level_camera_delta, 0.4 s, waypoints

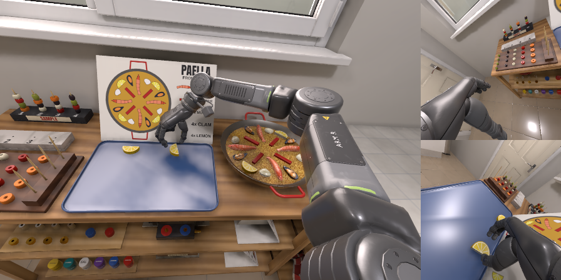R -89 426 477, 0 100 1, -95 0 -30, 40, tips 15 19 125, 24 75 125, 6 75 126, -10 40 66, -21 39 60. L -545 240 -46, 0 100 0, 62 0 -78, 96, tips 15 12 123, 21 -106 124, 4 -106 125, -13 -107 122, -28 -104 102. Base. Head -39 34. Camera 480, 6 65 76, 100 -10 0

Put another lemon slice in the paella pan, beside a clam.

R500517500499501500499t500500500i500500501m500500500r500500500l500500500 L500500500 B500500500 E501500
